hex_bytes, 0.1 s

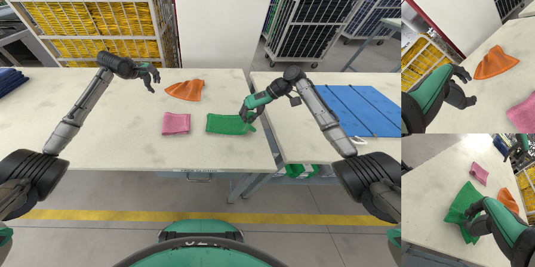R 215 433 415, 3 100 -1, -100 3 7, 1, tips 19 43 121, 24 59 125, 6 58 124, -10 43 56, -22 42 51. L -208 343 541, 5 97 25, -17 25 -95, 42, tips 15 -18 124, 24 -75 125, 6 -75 125, -10 -40 66, -22 -39 59. Base. Head 0 45. Camera 1282, 0 79 61, 100 0 0

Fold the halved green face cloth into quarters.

8008357B282380C801FFF8008008008008008008017EF7F6800800800800800800800800800800800800900800800800800800800800800800800800800800800800800800800800800
